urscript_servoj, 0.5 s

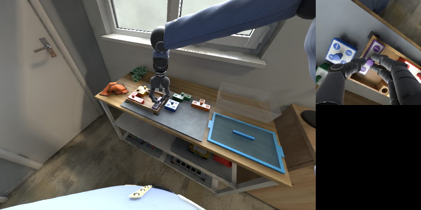R joints 116 8 -108 109 -66 19 87, 631 137 76, 0 3 -100, -24 97 3, 11, tips 0 -18 176, 15 16 178, -15 16 178. Torso joints 488. Camera 135 18 545, 68 17 -71, 25 -97 0
servoj([2.0258, 0.1460, -1.8918, 1.9045, -1.1595, 0.3393, 1.5221])
rq_move(236)
set_thumb([0.000, -0.018, 0.176])
set_index([0.015, 0.016, 0.178])
set_middle([-0.015, 0.016, 0.178])
set_torso([0.488])

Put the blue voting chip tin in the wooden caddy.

servoj([2.0616, 0.1812, -1.8818, 1.9170, -1.1766, 0.3787, 1.4384])
rq_move(196)
set_thumb([0.000, -0.029, 0.176])
set_index([0.015, 0.029, 0.178])
set_middle([-0.015, 0.029, 0.178])
